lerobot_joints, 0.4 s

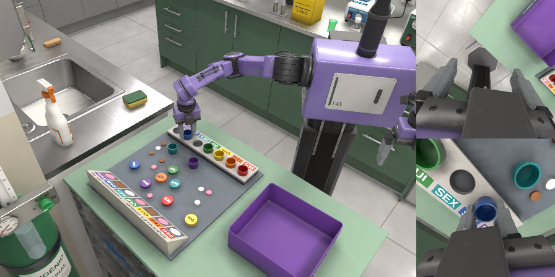R joints 118 141 73 120 -63 -128 -2, 189 -589 942, -1 0 -100, 46 -89 0, 37. L joints 155 2 37 82 12 -95 65, 487 44 1206, 0 0 -100, 0 -100 0, 94. Torso joints 781. Base. Camera 1192 -340 1845, -73 -12 -67, -17 98 1
{"right_j1.pos": 118.1, "right_j2.pos": 141.2, "right_j3.pos": 73.2, "right_j4.pos": 120.1, "right_j5.pos": -62.7, "right_j6.pos": -128.2, "right_j7.pos": -1.6, "right_grip.pos": 39, "left_j1.pos": 155.0, "left_j2.pos": 1.8, "left_j3.pos": 36.8, "left_j4.pos": 81.6, "left_j5.pos": 12.2, "left_j6.pos": -94.8, "left_j7.pos": 65.3, "left_grip.pos": 100, "t1.pos": 780.5, "forward.pos": 0.0, "left.pos": 0.0, "turn_left.pos": 0.0}

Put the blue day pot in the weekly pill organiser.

{"right_j1.pos": 118.4, "right_j2.pos": 141.5, "right_j3.pos": 72.5, "right_j4.pos": 120.0, "right_j5.pos": -63.6, "right_j6.pos": -127.5, "right_j7.pos": -2.2, "right_grip.pos": 35, "left_j1.pos": 155.0, "left_j2.pos": 1.8, "left_j3.pos": 36.8, "left_j4.pos": 81.6, "left_j5.pos": 12.2, "left_j6.pos": -94.8, "left_j7.pos": 65.3, "left_grip.pos": 100, "t1.pos": 780.6, "forward.pos": 0.2, "left.pos": 0.0, "turn_left.pos": 0.0}
